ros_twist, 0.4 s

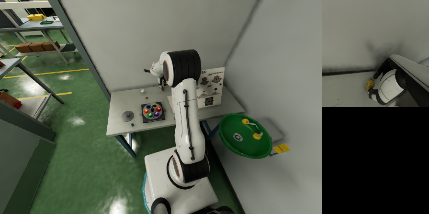R 734 -102 46, 0 1 -100, 70 -72 -1, 21, tips 22 37 176, 22 97 178, 9 62 105, -14 57 93, -30 55 84. Base. Head -16 52. Camera 14 135 717, 58 -17 -79, -28 -96 0

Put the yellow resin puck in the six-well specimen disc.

twist: {linear: {x: 0.001, y: -0.001, z: -0.039}, angular: {x: 0.00, y: 0.00, z: 0.00}}
gripper: {position: 0.021}
thumb: {thumb_x: 0.000, thumb_y: 0.000, thumb_z: 0.000}
index: {index_x: 0.000, index_y: 0.000, index_z: 0.000}
middle: {middle_x: 0.000, middle_y: 0.000, middle_z: 0.000}
ring: {ring_x: 0.000, ring_y: 0.000, ring_z: 0.000}
little: {little_x: 0.000, little_y: 0.000, little_z: 0.000}
cmd_vel: {linear: {x: 0.000, y: 0.000}, angular: {z: 0.000}}
head: {pan: 0.00, tilt: 0.00}
